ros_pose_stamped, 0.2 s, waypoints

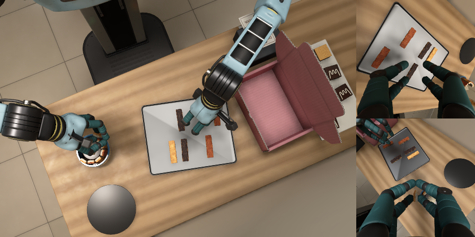R 438 -141 191, 24 44 -86, 73 -67 -14, 0, tips 19 -6 130, 19 7 130, -19 11 132, -19 -11 132. L 487 116 108, 21 -30 -93, 33 -87 35, 27, tips 19 22 131, 19 -21 131, -19 -22 131, -19 22 131. Base. Camera 572 14 1060, -12 6 -99, 36 93 1
right_pose: {position: {x: 0.4376, y: -0.1414, z: 0.1914}, orientation: {x: -0.892, y: -0.370, z: -0.203, w: 0.164}}
right_gripper: {position: 0.0000}
right_thumb: {thumb_x: 0.0186, thumb_y: -0.0062, thumb_z: 0.1303}
right_index: {index_x: 0.0186, index_y: 0.0071, index_z: 0.1304}
right_middle: {middle_x: -0.0186, middle_y: 0.0108, middle_z: 0.1317}
right_ring: {ring_x: -0.0186, ring_y: -0.0113, ring_z: 0.1319}
left_pose: {position: {x: 0.4874, y: 0.1155, z: 0.1084}, orientation: {x: 0.965, y: 0.184, z: 0.074, w: 0.169}}
left_gripper: {position: 0.0268}
left_thumb: {thumb_x: 0.0186, thumb_y: 0.0216, thumb_z: 0.1311}
left_index: {index_x: 0.0186, index_y: -0.0215, index_z: 0.1311}
left_middle: {middle_x: -0.0186, middle_y: -0.0217, middle_z: 0.1312}
left_ring: {ring_x: -0.0186, ring_y: 0.0216, ring_z: 0.1312}
base: {forward: 0.0000, left: 0.0000, turn_left: 0.000}

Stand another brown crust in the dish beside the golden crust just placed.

right_pose: {position: {x: 0.4130, y: -0.1685, z: 0.1804}, orientation: {x: -0.790, y: -0.570, z: -0.181, w: 0.135}}
right_thumb: {thumb_x: 0.0186, thumb_y: -0.0043, thumb_z: 0.1295}
right_index: {index_x: 0.0186, index_y: 0.0036, index_z: 0.1285}
right_middle: {middle_x: -0.0186, middle_y: 0.0037, middle_z: 0.1285}
right_ring: {ring_x: -0.0186, ring_y: -0.0041, ring_z: 0.1288}
left_pose: {position: {x: 0.4926, y: 0.1750, z: 0.0877}, orientation: {x: 0.980, y: -0.114, z: 0.161, w: 0.036}}
left_gripper: {position: 0.0275}
left_thumb: {thumb_x: 0.0186, thumb_y: 0.0213, thumb_z: 0.1313}
left_index: {index_x: 0.0186, index_y: -0.0214, index_z: 0.1310}
left_middle: {middle_x: -0.0186, middle_y: -0.0214, middle_z: 0.1309}
left_ring: {ring_x: -0.0186, ring_y: 0.0214, ring_z: 0.1309}
base: {forward: -0.0001, left: 0.0001, turn_left: 0.000}
